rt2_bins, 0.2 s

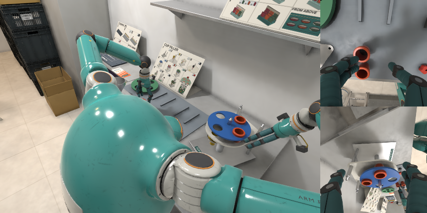R 427 -255 251, 13 41 -90, -95 32 1, 126, tips 0 -75 146, 12 74 147, -12 74 147. L 343 399 104, -1 0 -100, 4 -100 0, 66, tips 0 42 145, 12 -41 147, -12 -41 146. Base. Camera -186 -335 748, 53 58 -62, 76 -64 4

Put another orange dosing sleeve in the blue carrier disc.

0 128 128 128 128 128 128 0 128 128 128 128 128 128 128 128 128 128 128 128 128 128 128 119 128 128 128 128 128 128 128 128 128 132 147 128
